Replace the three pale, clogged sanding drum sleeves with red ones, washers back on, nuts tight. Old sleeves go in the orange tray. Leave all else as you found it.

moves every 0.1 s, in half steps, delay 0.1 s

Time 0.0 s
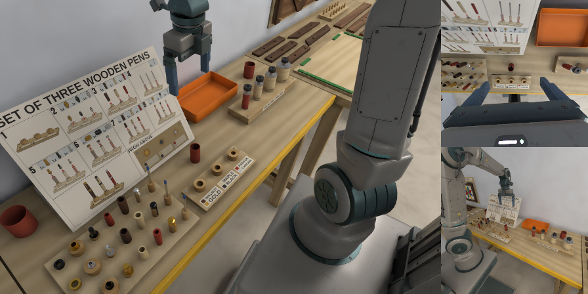C547 R491596387500600500553500585110e561512340

hold
E509501
E532505
E565510
E600515
E626519
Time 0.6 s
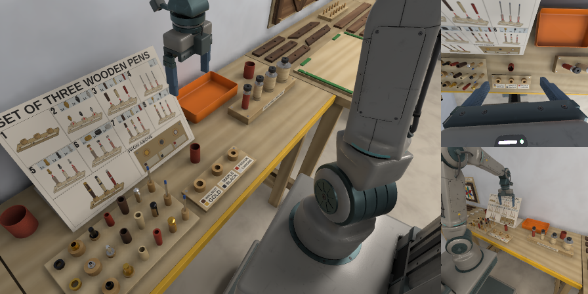C547 R491596387500600500553500585110e561512340

E640521
E638521
E622518
E593514
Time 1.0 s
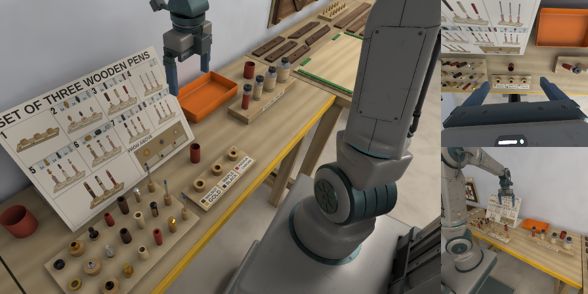C547 R491596387500600500553500585110e561512340

E556508
hold
hold
hold
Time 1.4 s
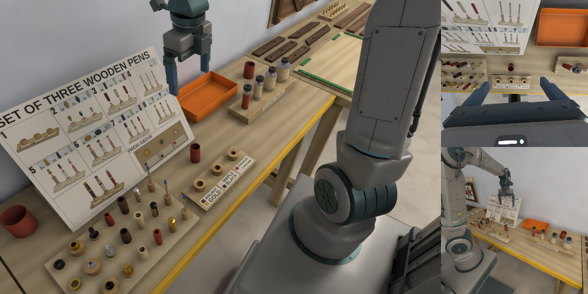C547 R491596387500600500553500585110e561512340

hold
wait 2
B499500502
B494500511
B486500527
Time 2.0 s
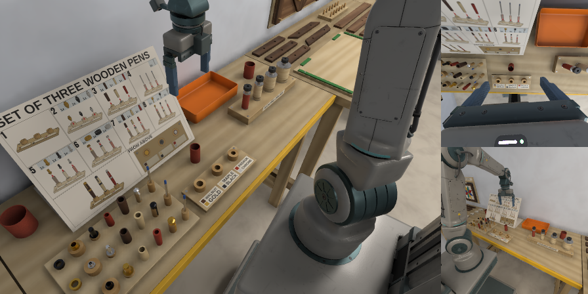C547 R491596387500600500553500585110e561512340

R501498497 B477499546
B470498561
R500500496 B466498569
B465498569
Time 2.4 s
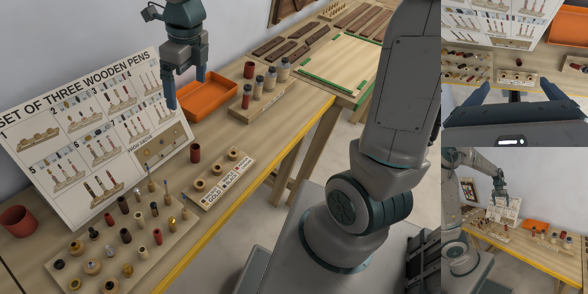C547 R490596372501600500543500590110e566512333

B467498564
B471498555
B479499540
R498500502 B488499521
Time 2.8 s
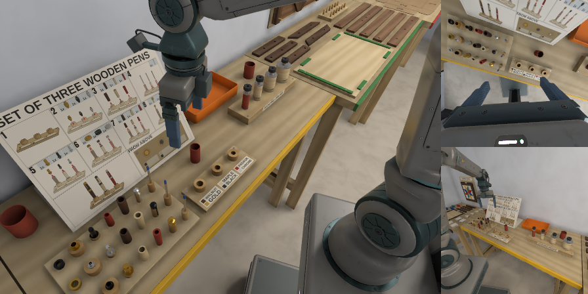C547 R493596346500600500525500597110e574512323

R497500505 B501500506
B516500499
R498502502 B533500498
B547500499
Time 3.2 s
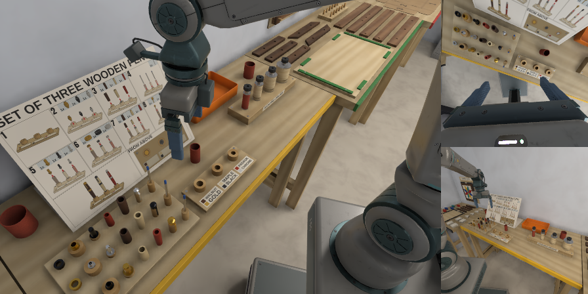C547 R493595342500600500522500598110e574512321

B555500501
B555500501
B549500501
R502498500 B536500501
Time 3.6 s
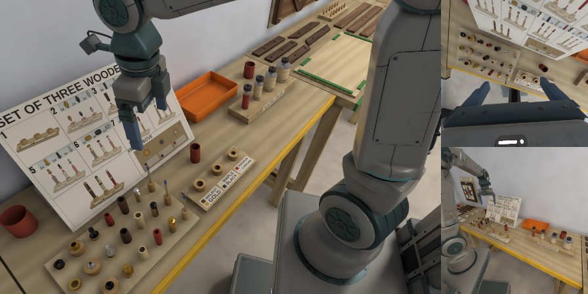C547 R472596347501600500522500598110e554512326

B520500501
hold
hold
hold
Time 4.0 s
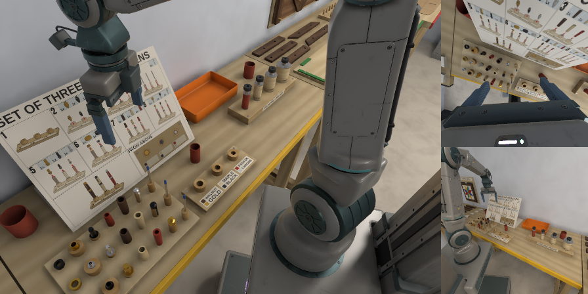C547 R462596350501600500522500598110e544512328

hold
hold
hold
E497500
E480501
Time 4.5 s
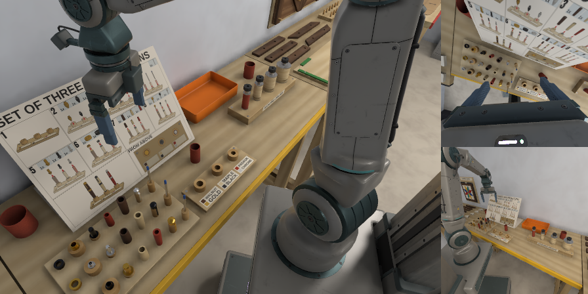C547 R463596349501600500522500598110e545512328

E451501
E415501
E385502
E367502
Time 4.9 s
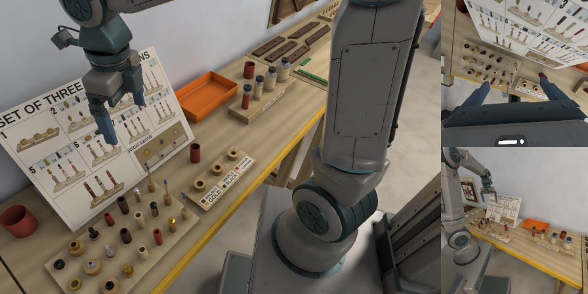C547 R463596349501600500522500598110e545512328

E365502
E380502
E409501
hold
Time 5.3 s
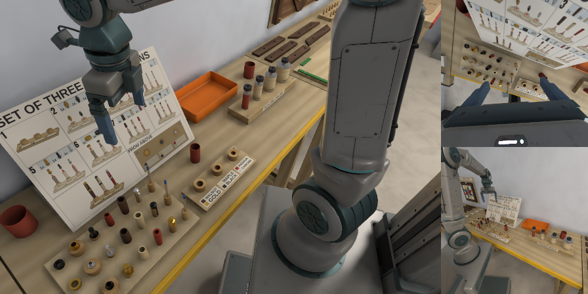C547 R463596349501600500522500598110e544512328

hold
hold
hold
hold
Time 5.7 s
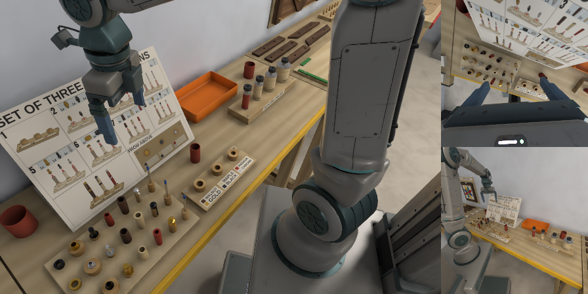C547 R463596349501600500522500598110e544512328

hold
hold
R521502524500534500460
R544504552500568500460
R568508581500584500460
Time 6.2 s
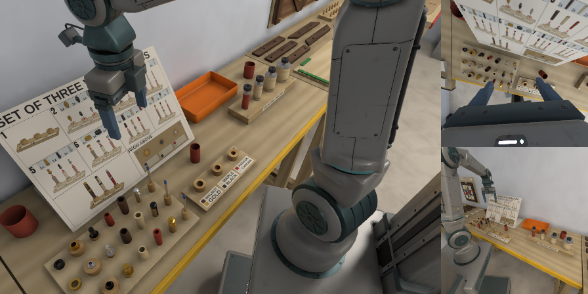C547 R465596352501600500536500593077e545512328

R580510597500586500470
R585512603500586500500
R587510604500584500500
R587510604500584500500
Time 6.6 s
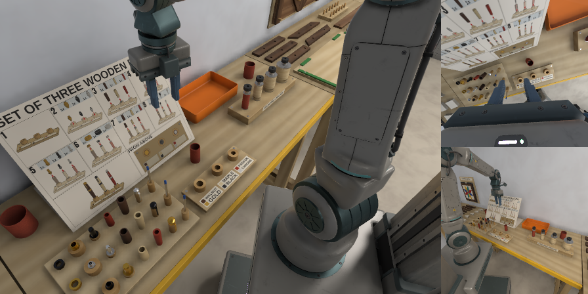C547 R481598372500600500583500555040e550511326

R584512604501584498500
R585512603501584498500
R585512603501584498500
R585512603502586501500
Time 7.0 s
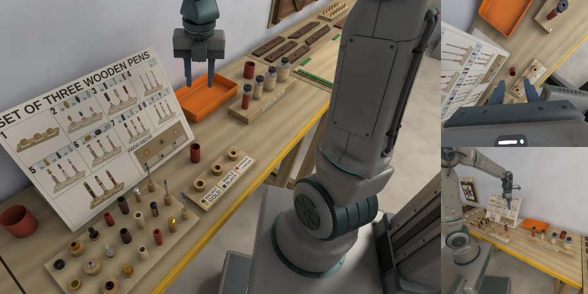C547 R498600394501600499600499498040e552511330

R585514603502584501500
R585514603500584500500
R585514603501584498500e505516561
R585516603501584498500
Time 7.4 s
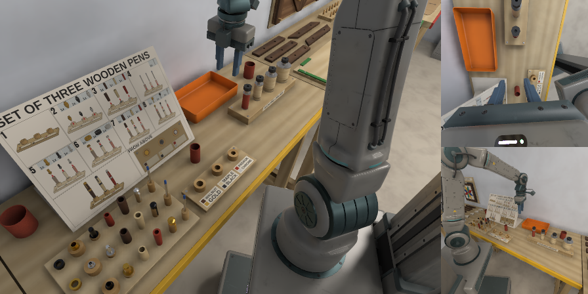C547 R516603415500600499580499441040e552513339

R585516603500584500500
R585516603502586501500
R585516603503586499500
R588516602503584499500
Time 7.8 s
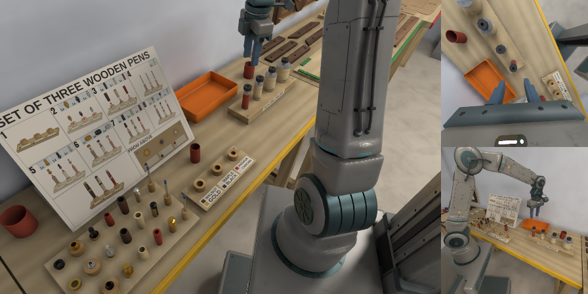C547 R533607437500600499531499405040e553518354

R585518603500584500500
R584522602500584500500
R584524602500584500500e516564586
R584526602503584499500e522574588
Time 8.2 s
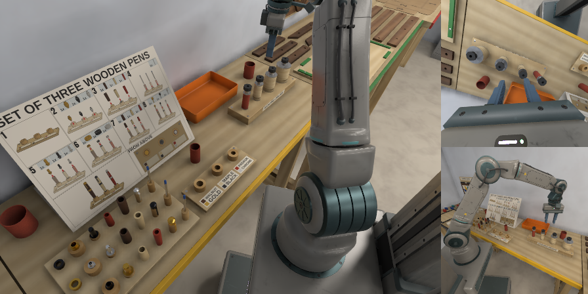C547 R551611458500600499471499404040e553528371

R583530599503584499500
R573538588502584501500
R557544572502580501500
R534536541500550500500
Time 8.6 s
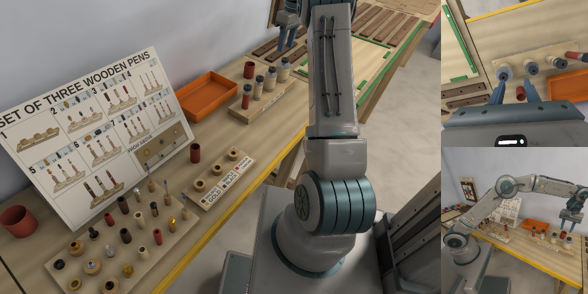C547 R567618478500600499422499438040e558546389

R510522515501520498500
hold
hold
hold
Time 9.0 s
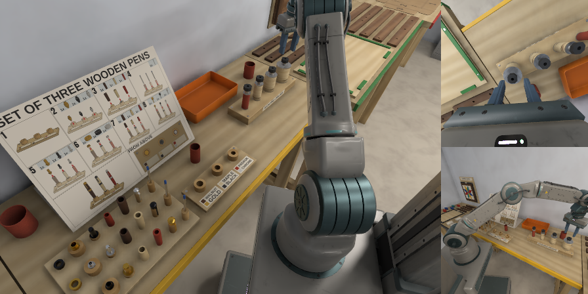C547 R569622481500600500413500451040e559553394

hold
R502526504
R503550507500502500500
R505554508499504502500
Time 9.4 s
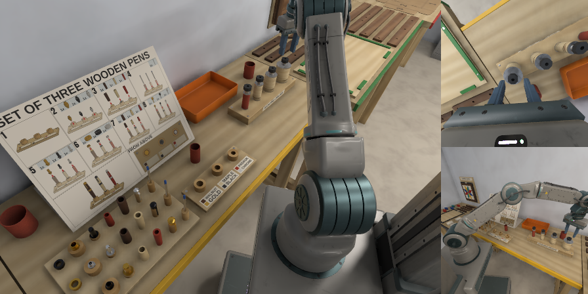C547 R569625482500600500413500451040e559553395

R503536507
R503522502
R501516503
R499508502501502498500
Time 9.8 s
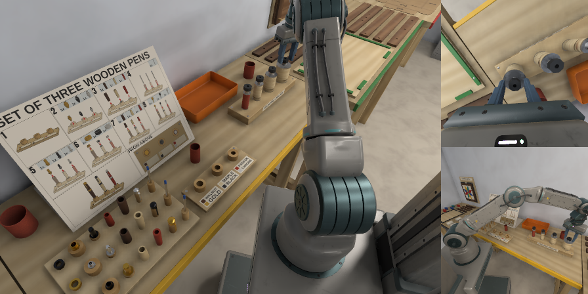C547 R570632483499600500412499452040e559557397

R500502500
R500498500500500500500
R500500500500500500460
R500500500
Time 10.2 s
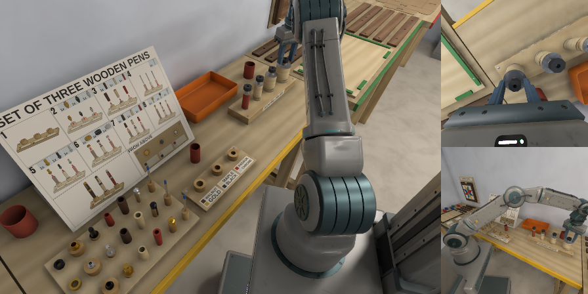C547 R570633483500600500412500453040e559557397

R498500499500500500500
hold
hold
hold
R502498501500450500500
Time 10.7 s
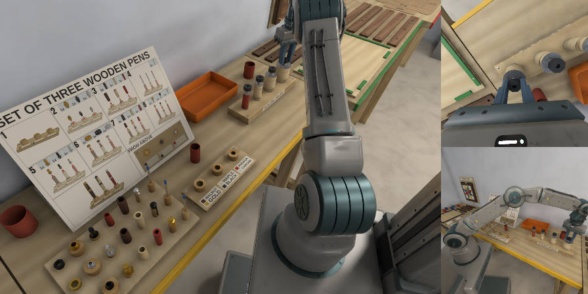C547 R570633483500600500412500453025e559557397

R503498499500402500500
R503498499500378500500
R503498499501376498500
R503498499501374498500
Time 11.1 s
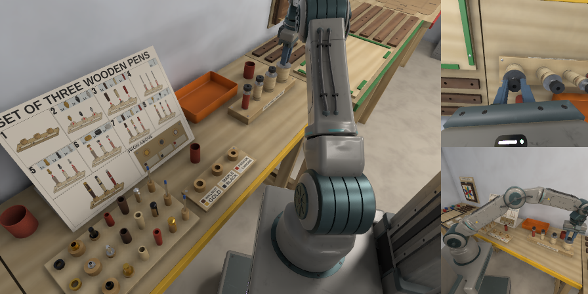C547 R570633483500600500459499409025e561557397

R503498499501374498500e527496498
R503498499501376498500
R503498499501376498500
R503500499501376498500
